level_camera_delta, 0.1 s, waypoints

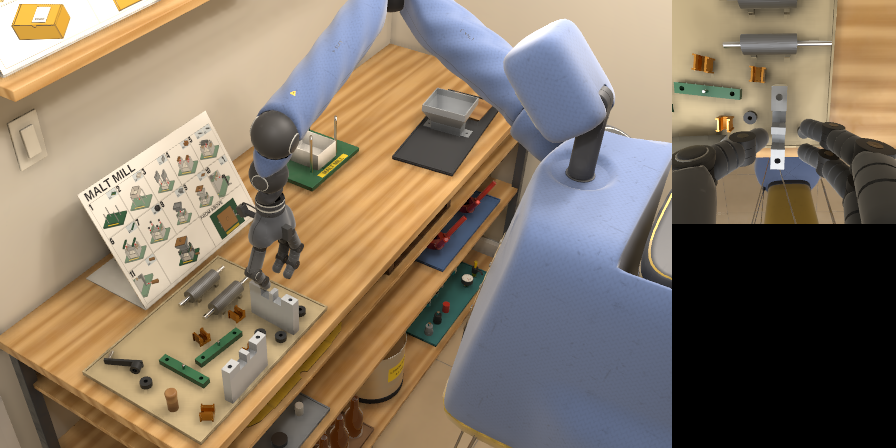R -123 1156 1269, 0 100 1, 61 0 80, 33, tips 0 -29 177, 15 27 178, -15 27 178. Base. Camera 1297, 0 63 78, 100 -1 0

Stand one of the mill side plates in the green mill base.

R499502490499498500501t500500500i500500500m500500500 B500501500
